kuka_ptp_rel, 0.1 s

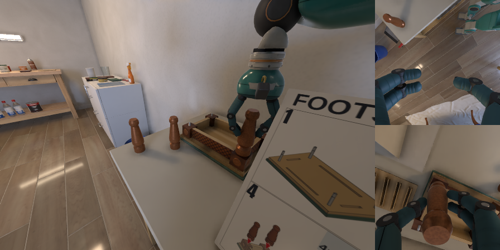R joints 80 51 -71 94 84 -86 -9, 482 -158 902, 0 -1 -100, 36 93 -1, 33, tips 0 -26 145, 12 24 147, -12 24 147. L joints 92 90 -60 119 -69 99 -125, 362 302 1105, 0 0 -100, -100 -4 0, 48, tips 0 33 130, 12 -32 131, -12 -32 130. Torso joints 484. Base. Head 0 28. Camera 199 0 1067, 88 0 -47, 0 -100 0

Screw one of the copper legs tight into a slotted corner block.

R: PTP_REL {A1 0.01, A2 -0.05, A3 0.00, A4 0.00, A5 -0.01, A6 -0.03, A7 0.28}
R: GRIP(29.0)
R: SET_thumb({thumb_x 0.0, thumb_y -1.3, thumb_z 0.1})
R: SET_index({index_x 0.0, index_y -2.1, index_z 0.0})
R: SET_middle({middle_x 0.0, middle_y -1.8, middle_z 0.0})
